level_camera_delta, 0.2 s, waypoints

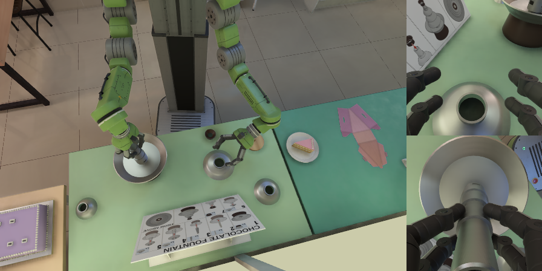R -244 812 305, 0 100 0, 45 0 89, 19, tips 19 -17 146, 18 18 146, -18 16 147, -18 -17 146. L 110 926 315, -72 50 -48, -55 0 84, 75, tips 19 46 147, 18 -45 147, -18 -46 147, -18 46 147. Base. Camera 1820, 2 92 40, 100 -3 0

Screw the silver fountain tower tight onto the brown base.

R500499501500558500485t499505498i500491497m500490497r500509497 L499500500500501500501t500500500i500500500m500500500r500500500 B500500499
